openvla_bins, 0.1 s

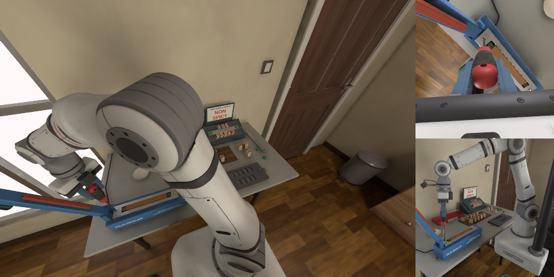R -395 185 486, -1 74 67, 29 -64 71, 31. Base. Camera 724, 0 -74 -67

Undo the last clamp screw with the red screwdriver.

128 128 128 127 162 159 0 128 128 128
